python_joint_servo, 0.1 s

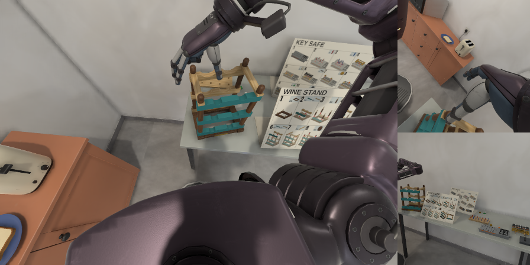R joints 115 56 -88 122 124 -65 -16, 363 -76 423, 0 2 -100, 12 99 2, 81, tips 13 -10 103, 20 89 104, 5 90 105, -8 34 55, -18 32 50. Torso joints 721. Base. Camera 112 -17 642, 44 -10 -89, -23 -97 0
arm.servo_j([2.007, 0.979, -1.533, 2.132, 2.167, -1.128, -0.271])
arm.gripper.move(0.081)
arm.move_thumb(0.013, -0.010, 0.103)
arm.move_index(0.020, 0.089, 0.104)
arm.move_middle(0.005, 0.090, 0.105)
arm.move_ring(-0.008, 0.034, 0.055)
arm.move_little(-0.018, 0.032, 0.050)
torso.move(0.721)
base.move(0.000, 0.000, 0.000)

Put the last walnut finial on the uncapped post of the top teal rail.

finish()
